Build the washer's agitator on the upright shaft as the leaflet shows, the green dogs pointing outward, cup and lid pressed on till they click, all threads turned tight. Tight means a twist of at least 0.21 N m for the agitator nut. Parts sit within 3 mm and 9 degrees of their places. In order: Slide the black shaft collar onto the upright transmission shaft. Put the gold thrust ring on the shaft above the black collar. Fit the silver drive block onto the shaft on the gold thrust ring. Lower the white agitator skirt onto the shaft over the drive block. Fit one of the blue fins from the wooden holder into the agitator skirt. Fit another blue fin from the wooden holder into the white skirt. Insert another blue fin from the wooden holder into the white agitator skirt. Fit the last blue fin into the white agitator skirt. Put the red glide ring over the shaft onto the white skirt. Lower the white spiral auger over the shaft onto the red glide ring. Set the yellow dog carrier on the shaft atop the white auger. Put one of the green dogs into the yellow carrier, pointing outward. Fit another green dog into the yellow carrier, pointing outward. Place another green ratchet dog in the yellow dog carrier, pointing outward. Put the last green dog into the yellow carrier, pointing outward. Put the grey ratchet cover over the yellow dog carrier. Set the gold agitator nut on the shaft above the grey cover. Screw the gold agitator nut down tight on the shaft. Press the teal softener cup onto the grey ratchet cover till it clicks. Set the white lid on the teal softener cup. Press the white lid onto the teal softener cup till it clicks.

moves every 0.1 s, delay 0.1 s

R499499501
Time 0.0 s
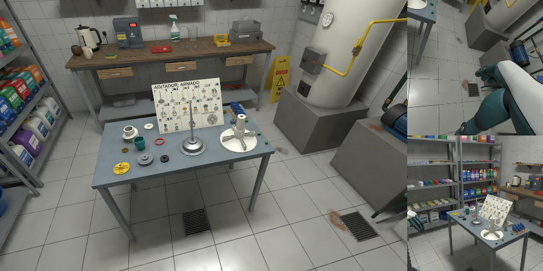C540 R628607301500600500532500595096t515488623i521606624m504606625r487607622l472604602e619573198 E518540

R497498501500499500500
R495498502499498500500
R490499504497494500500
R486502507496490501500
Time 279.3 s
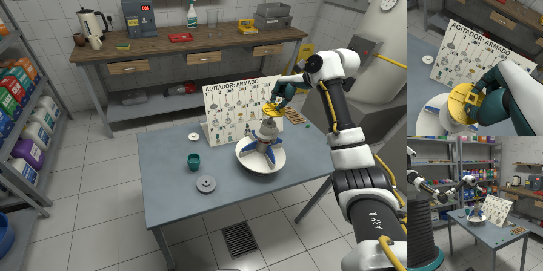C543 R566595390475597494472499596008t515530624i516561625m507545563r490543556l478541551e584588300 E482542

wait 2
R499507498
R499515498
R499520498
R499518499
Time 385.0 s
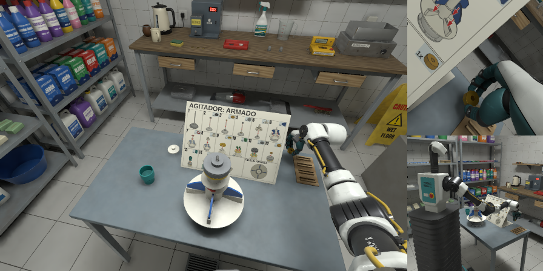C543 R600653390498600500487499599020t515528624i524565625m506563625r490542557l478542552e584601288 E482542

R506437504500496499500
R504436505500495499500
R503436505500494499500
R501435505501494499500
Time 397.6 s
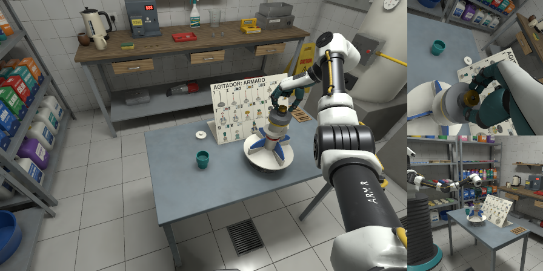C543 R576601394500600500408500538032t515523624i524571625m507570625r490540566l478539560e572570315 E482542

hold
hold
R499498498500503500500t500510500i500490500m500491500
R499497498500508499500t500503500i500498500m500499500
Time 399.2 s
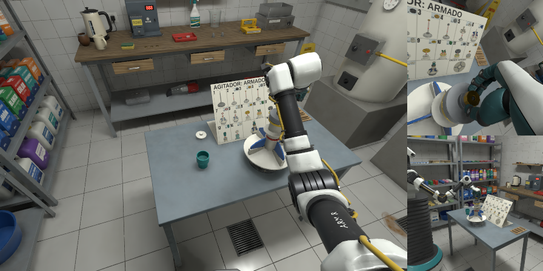C543 R575601394499600501555500584021t515529624i523565625m507565625r490541557l479541552e564597305 E482542

R500498499499559500500
R500498499499558499500
R499498499499551499500t503521493i499491497m499491497r500501499l500500499
R499497498499543499500
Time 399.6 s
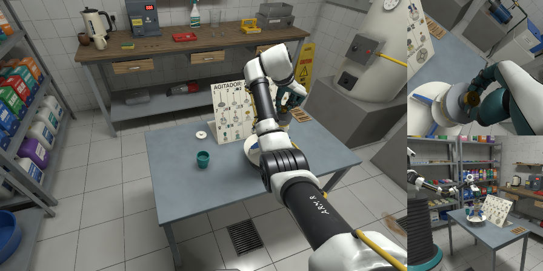C543 R576601394499600500595501532021t515528624i523564625m507565625r490542557l478542551e547589314 E482542

R500497498500536500500
R500498498500531500500
R500497498500521500500
hold
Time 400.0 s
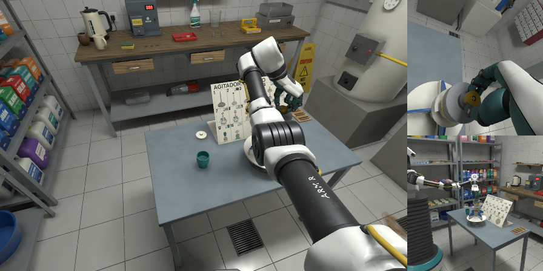C544 R575601394500600499597500477021t515529624i524564625m506565625r490543556l478542551e540573321 E482542

hold
hold
R499498498501497499500t502516495i499494498m500493497
R499498498501492499500t501505498i500498499m500497499
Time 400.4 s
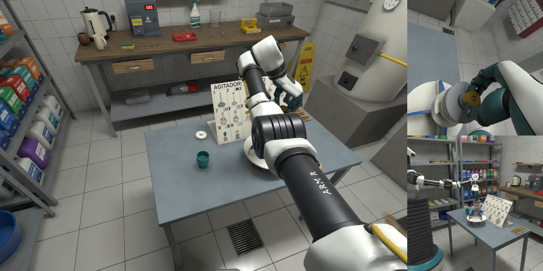C544 R575601394499600499596500473021t515529624i524564625m506565625r490543556l478542551e540568322 E482542

R499498498500481500500t500499500i500501500m500501500
R499498499500470500500t500497500i500503500m500503500
R499498498500460500500t499496500i500504500m500505500
R499498498500453500500
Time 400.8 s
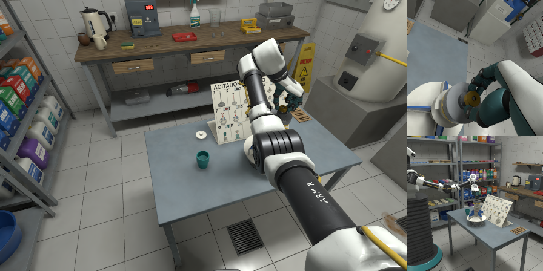C544 R575601394500600500600500494025t516526624i524566625m506567625r490543556l478542551e541578319 E482542

R500498497500448500500m500501500r500499502l500499501
R500498498500444500500t500499500r500497503
R500498498500442500500i500501500r500498506l501498505
R499497499500441500500l501499504
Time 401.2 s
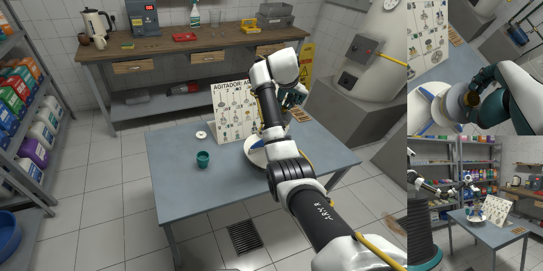C543 R575601394500600500577500564031t515524624i524569625m506570625r490540558l478541552e551593311 E482542

R499497499500440500500m500501500r500500503l501499506
R499497498500440501500r500500502
R499498498500441501500r500500502l500499503
R499498498500441501500r500500502l500500502
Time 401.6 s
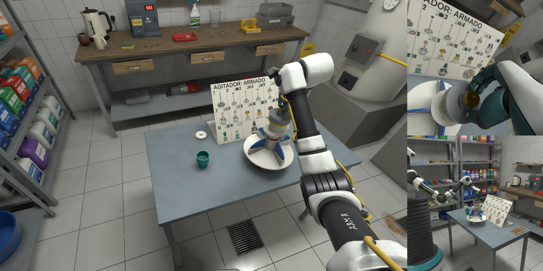C543 R575601394501600499510501600032t515523624i524570625m506571625r490540563l479539558e570596303 E482542

R500498499500443501500r500500502
R500497500500445502500r500500502
R500497500500449502500
R499497499501457501500
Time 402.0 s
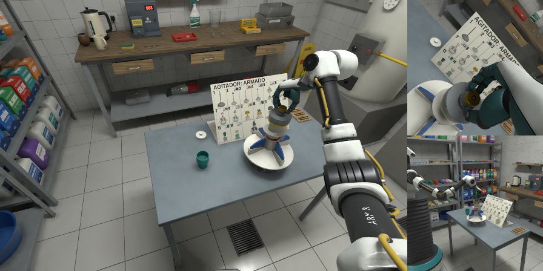C543 R575601394501600499447502585032t515523624i524570625m506571625r490540565l478539560e580587304 E482542

R499497499501463501500
R500497498500468500500
R499497498500477500500
R498498497500488500500
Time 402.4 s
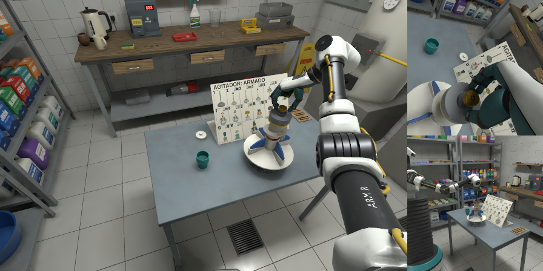C543 R575601394500600500410500544032t515523624i524570625m506571625r490540566l478539560e574574313 E482542

hold
hold
hold
hold
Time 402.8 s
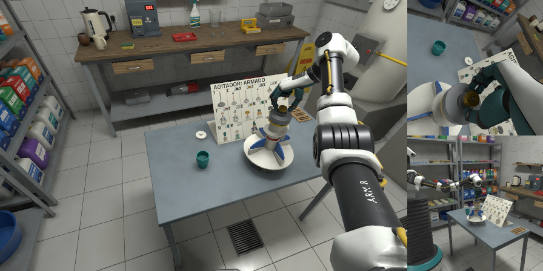C543 R575601394500600500408500538032t515523624i524570625m506571625r490540566l478539560e572570316 E482542

R499498498501503499500t500503500i500498500m500497500
R499498499501508499500t500509500i500492500m500491500
R499498498501519499500t501505499i499498500m500498499l501500499
R499498498500530500500t500499500m500497500l501500500
R499498497500541500500m500496500
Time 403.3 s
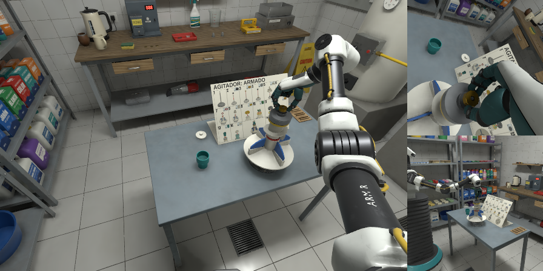C543 R575601394501600500412501548024t515527624i524566625m506565625r490540566l479539560e574575313 E482542

R498498498500548500500i500501500m500496500
R498498498500554500500t501501500m501500500
R498498498500557500500t501510498i500497499m500496498r500500499l500500499
R498498499501559500500t502518495i499492498m500492496r500500497l500500497
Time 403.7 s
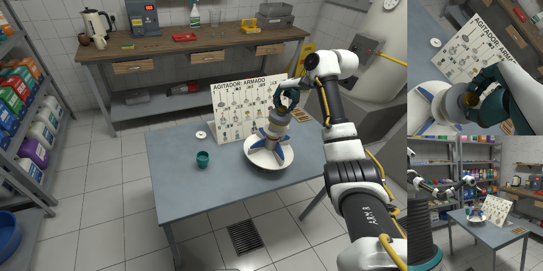C543 R575601394501600499454501589026t515525624i523568625m506565626r490540566l479539560e580588303 E482542

R498499499501559500500t502521494i499491498m499489496
R497498500500559500500r500500497l501500497
R498498500500560500500i499492498r500500497
R498498500500560500500t504519494l501501498
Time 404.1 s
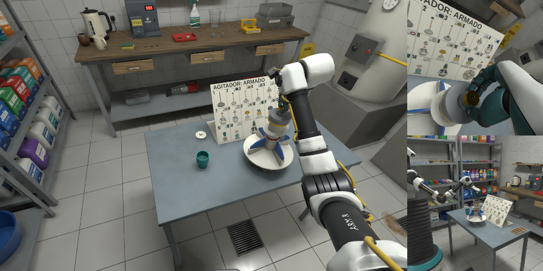C543 R575601394500600500528500596020t513529624i523565625m506563625r490540563l479539557e568596304 E482542

R498498500500560500500t505520494r500500497l500500498
R498498500499558500500l500500498
R498498500499557500500r500501497l500500498
R498498500499551500500
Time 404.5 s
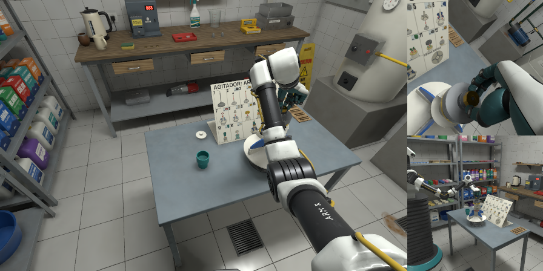C543 R575601394499600500587501549020t513529624i523565624m506563625r490540560l479540554e550592312 E482542

R498498500499541499500
R498498500499533500500t506520494r500501498l500501499
R499498501500530500500
R499498500500523500500
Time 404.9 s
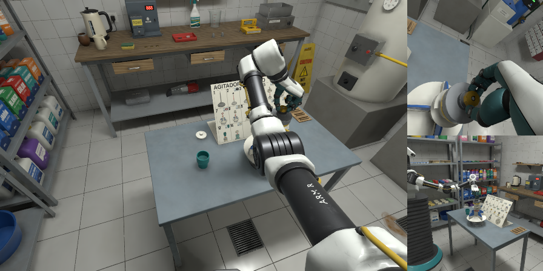C543 R575601394500600499600500493020t513529624i523565625m506563625r490541557l479540552e541577320 E482542

Rr499502499l500501499
hold
R499498500500500501500
hold
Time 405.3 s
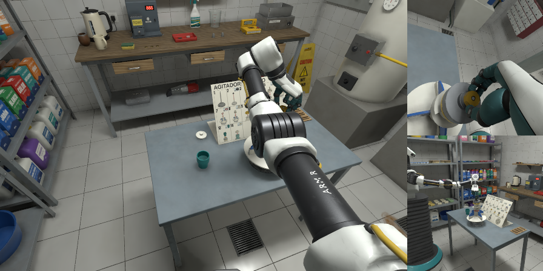C543 R576601394500600499596500472020t513529624i523565625m505564625r490543556l478542551e539568323 E482542

hold
R499498500500497501500t505513497i499495499m500494498
R499498500500492501500t501503500i500499500m500499500
R499498500500482501500t500498500i500501500m500501500
R498498500500472501500t500497500i500503500m500504500
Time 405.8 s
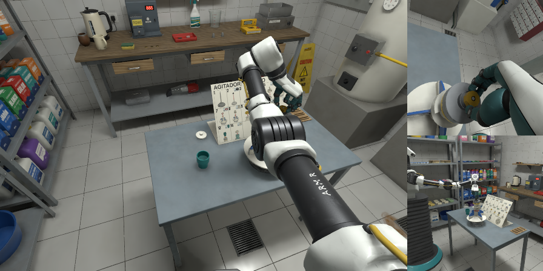C543 R576601394500600500598500478022t512528624i523566625m505564626r490543556l478542551e540570322 E482542

R498499499499462500500t500497500i500504500
R498499498499455500500t500498500i500503500
R499498497500449500500i500499500
R499497497500445501500t501499500i500499500m500502500r500499502l500499501
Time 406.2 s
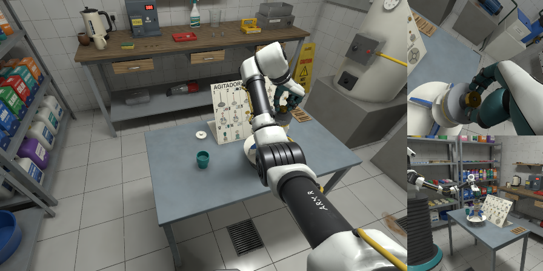C544 R575601394500600499596500528029t512525624i523570625m505568625r490543556l478542551e544585316 E482542

R500497497500443500500t502499500m501502500r501497503l500500503
R500497498500442500500t502499500i500501500r500498506l500499503
R499497499501441500500i500502500r500499504l501498506
R499497499501441501500
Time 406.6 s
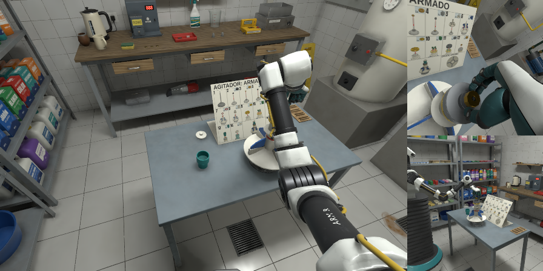C543 R575601394501600499552501586030t514524624i523569625m506570626r490540560l478541554e558596307 E482542

R499498498500442501500r500500502l500500503
R499498498500442501500t501500500r500500502l500500502
R499497499500442501500r500500502
R500496499500444501500r500500502
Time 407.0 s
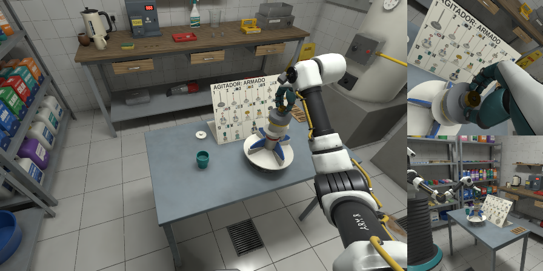C543 R575602394502600499477501597031t515524624i523570625m506570626r490540563l478540559e576593302 E482542

R500497499500448501500r500500502
R500497499500454501500r500500502
R499498499500460501500
R499497499500465501500
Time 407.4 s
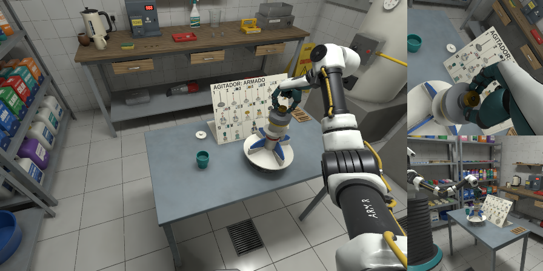C543 R575601394501600500423501564031t515524624i523570625m506570626r490540566l478539559e578582308 E482542

R499497498501477500500
R498497498501489500500
R499498497
hold
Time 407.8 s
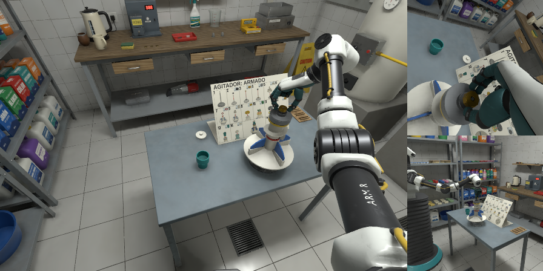C544 R575601394500600501409500541031t515524624i523570625m506570626r490540566l478539559e573572314 E482542

hold
R500498498500503500500t500511500i500490500m500489499
R500498498499508500500m500489499
R500498498499520500500t500499500i500493500m500495500
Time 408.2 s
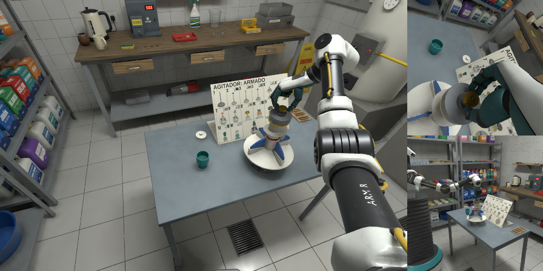C543 R575601394500600500410500543024t515526625i523566625m506565625r490540566l478539559e573572314 E482542

R499499498500532500500t501505498i500499499m500498499
R499499497500543500500t502515496i499496498m500495497r500500498l501500498
R499499497500549500500t503523493i499493497m499491496r500500497
R498498498500554500500t503524493i498491498m499490496l501500497
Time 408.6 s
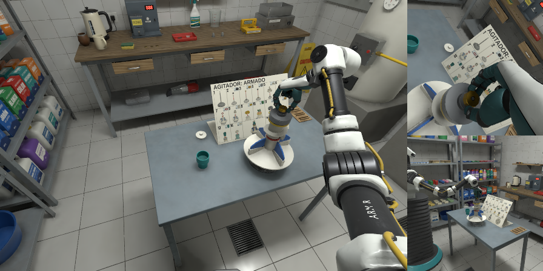C543 R575601394501600499436501577022t514527624i524565625m507565625r490540565l479539558e579582307 E482542

R498498499500557500500t504522493i498490497m499489495r500500497
R497498499500559500500r500500497l501500498
R498498500500558500500r500500497l500500498
R498498500500559500500r500500497l500500498
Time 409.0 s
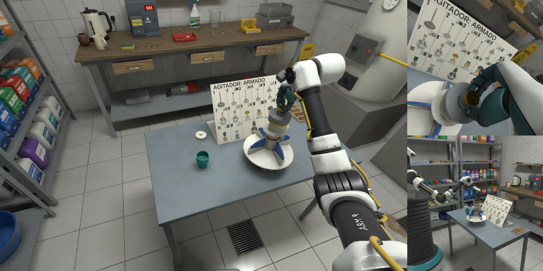C543 R575601394500600499504501600021t514528624i523565625m506564625r490540561l479539555e576593302 E482542

R498498500500559500500
R498498500500559499500t503522493m500490496r500501497l500501498
R498498500499559499500
R498498500499558499500
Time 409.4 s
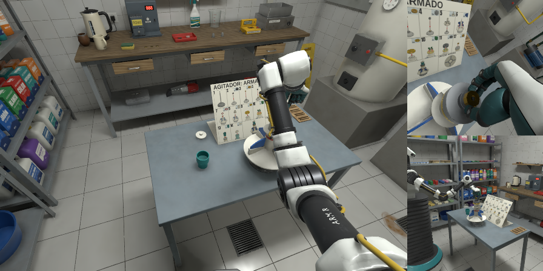C543 R575601394499600500572501569021t514528624i523564625m506564625r490541558l479540553e557596308 E482542

R499498500499556500500r500501499l500501499
R499498500500550499500
R499498499500541499500
R499498499500535500500t505522493r499501499l500501499
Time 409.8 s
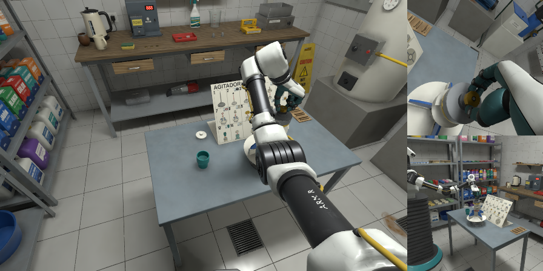C543 R576601394499600500599501513021t513528624i523564625m506564625r490541557l478541552e544584317 E482542

R499498499499530501500
R499498499499520500500
R498498499499509500500
hold
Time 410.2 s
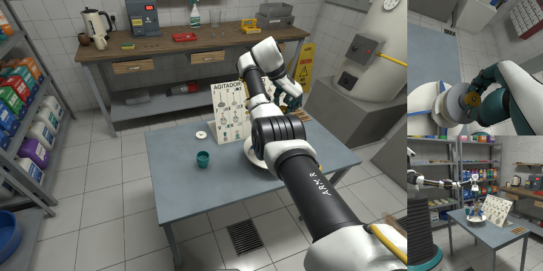C543 R576601394500600500596500473021t514528624i523564625m506564625r490542556l478542551e540569322 E482542

hold
hold
R498498499500497501500t502511497i500496499m500494498
R498498499500492501500t499500500i500499500m500499500
R499498499500481501500t500498500i500502500m500502500
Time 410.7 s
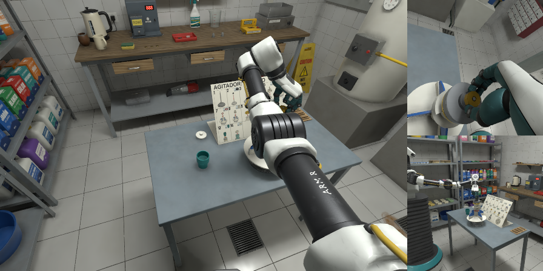C543 R575601394500600500596500472021t514528624i523564625m506565625r490542556l478542551e540569322 E482542

R499498499499470500500t500496500i500504500m500504500
R499498498499459500500i500504500
R499498497500453500500i500502500
R499497497501448500500t500499500i500501500m500501500r500499502l500499501
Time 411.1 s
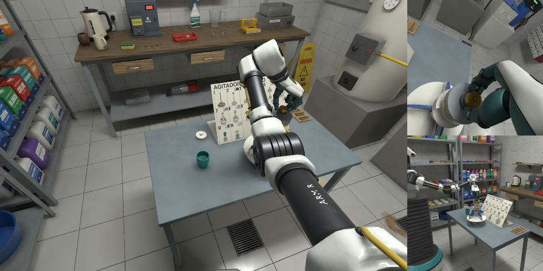C544 R575601394500600499600500507029t514524624i523568625m506569625r490542556l478542551e543582317 E482542

R499497498500444500500t501499500i500501500m500501500r501497503l501498505
R499497498500441500500r500499506l500499503
R499497499500441500500i500501500m501501500r500499504l501499505
R499498498500441501500i500501500r500500503l501499504
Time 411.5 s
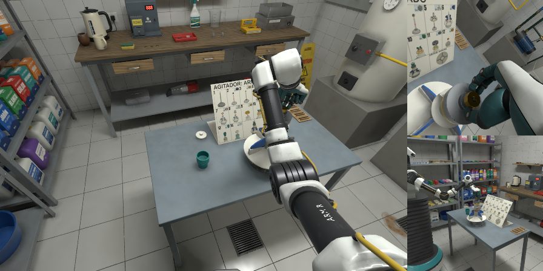C543 R575601394500600499570501571031t514523624i523569625m506570625r490540560l478540554e555595309 E482542

R499497499500440501500r500500502
R500497498500441501500r500500502l500499502
R500497499501441501500r500500502
R500497499500443501500r500500502l500500501
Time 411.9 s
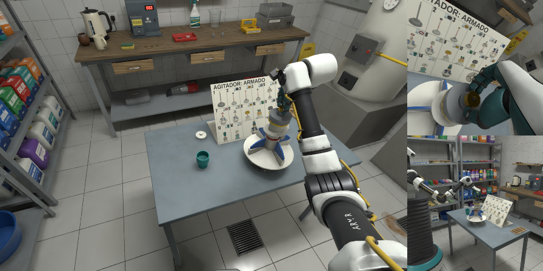C543 R575601394501600499500501600032t515523624i523570625m507570625r490540563l479539558e574594302 E482542

R499497499500445501500r500500502
R499496499500450501500
R500497499501457501500
R500498499501464501500
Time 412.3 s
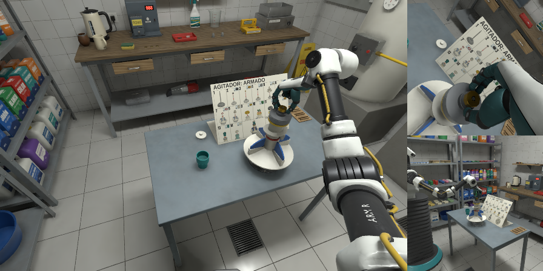C543 R575601394501600499434502575032t515523624i523570625m507570625r490540566l479539559e578584306 E482542

R500498499500468500500
R498497498500476500500
R498497497500487500500
R499498497
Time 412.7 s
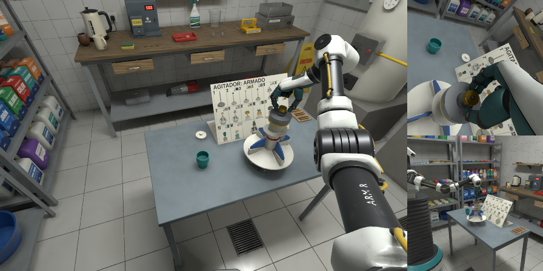C543 R575601394500600500409500541032t515523624i523570625m507570625r490540566l479539559e572571315 E482542

hold
hold
R499498498500504500500t500508500i500493500m500491500
R499498498500508500500t500503500i501500500m500498499
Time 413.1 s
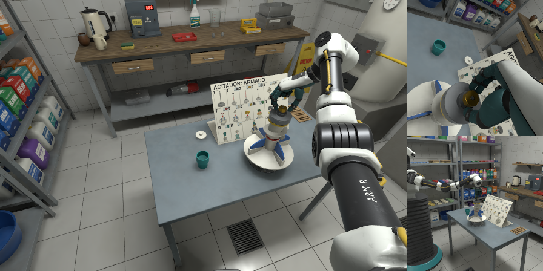C543 R575601394500600500407500538032t515523624i523570625m507570625r490540566l479539559e571569316 E482542

R499498497500519499500t501509498i500496499m500495498r500501499l500500499
R499498497501530499500t502516495i499494498m499495497r500500497l501500497
R498498497501540500500t502520494i499491498m499492497
R498498497501546501500t503518495r500500497l501501497
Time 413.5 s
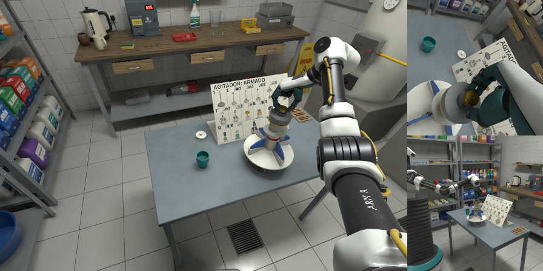C544 R576601394501600500418501558022t514529624i524567625m506565624r490540565l479539558e576578310 E482542

R497498498500552501500t504518495i499490498m500493498r500500497l501500498
R496498499500556500500m500492498r500500497l500500498
R496498500500558500500i498489497r500500497l500500498
R497498500500559500500t506519494i498490497l500500498
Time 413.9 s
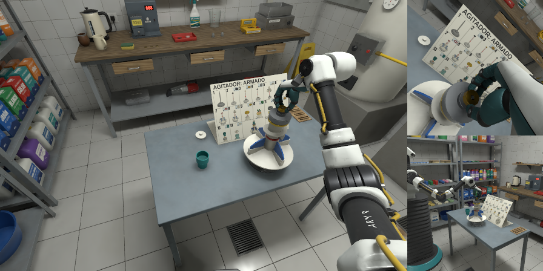C543 R575601394501600499470501595020t512530623i524566625m506563624r490540561l479539555e579590302 E482542

R497498500500560500500r500501497l500501498
R497498500500560500500
R497498500500560500500
R497498501499560499500t507520493r499501499l500501499
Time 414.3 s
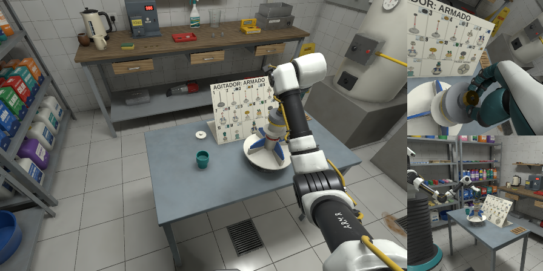C543 R575601394499600500545501589020t512529624i524565625m506563624r490541558l479540552e563597305 E482542

R497498501499559499500
R498498501499558499500
R498498501500552499500t508520494r500502499
R498498501500543499500
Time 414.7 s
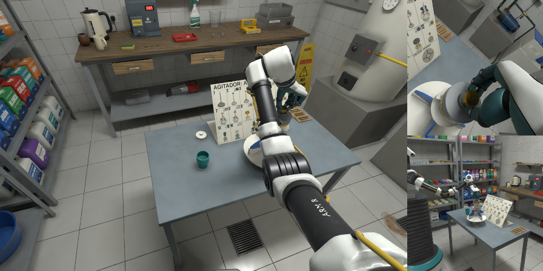C543 R576601394499600500594501533020t512529623i524565625m506563624r490541557l478541551e547589314 E482542

R498498501500534500500
R499498502500531500500
R499498501499523500500
R499498501499512500500
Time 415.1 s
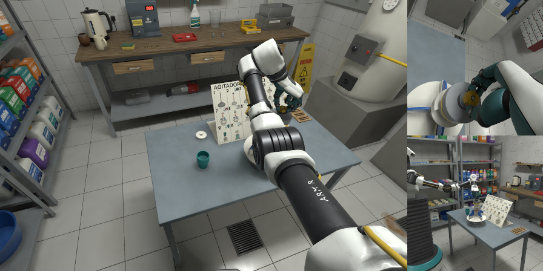C543 R576601394499600500599501483020t512529624i524565625m506563624r490543556l478541551e541574321 E482542

R499498501500504500500t510520493
hold
hold
R499498501500496500500t507514496i499493498m500495498
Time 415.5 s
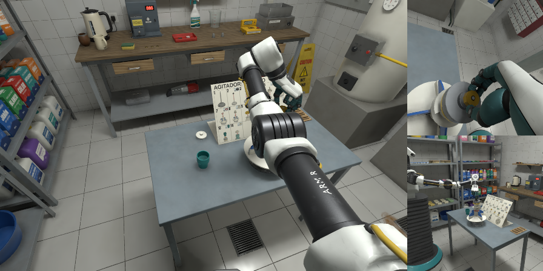C543 R576601394500600500596500472020t512529624i524565625m506563624r490543556l478541551e540568323 E482542

R499498501500492500500t502504499i500498499m500498499
R499498501500482500500t499499500i500501500m500501500
R499498500500473500500t500497500i500503500m500504500
R498498499499461500500t500497500i500504500m500504500
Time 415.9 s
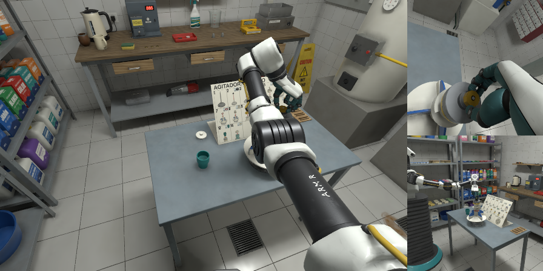C543 R576601394500600500598500481022t512528624i524566625m505564624r490543556l478541551e540573322 E482542

R498497498499453500500i500502500
R499497497500448500500
R499497497500444500500t501498500m500501500r500499502l500499502
R499497497500442500500
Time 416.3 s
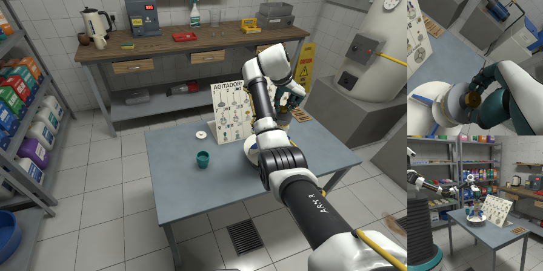C544 R575602394500600499593501537029t512525624i524569625m505568624r490543556l478541551e547590313 E482542

R499497498500442500500t502499500i500501500m501501500r500500503l500499504
R499497499501442500500t502500501m501501501r500499504l501499504
R499497499501442501500t502500501l500500503
R499497499500441501500l500500503
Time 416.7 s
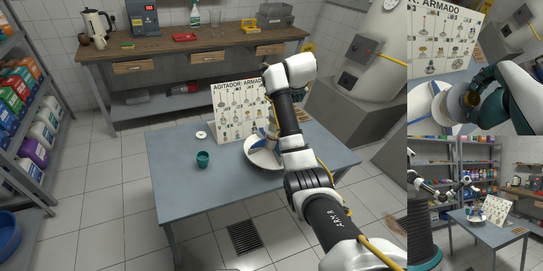C543 R575602394501600499542501591031t514524624i524570625m506569625r490542560l478540555e564597305 E482542

R500497498500442501500m500501500r500500502
R500497499500442501500i500500501r500500502
R500497499500444501500r500500502l501500501
R500497499500447501500r500500502
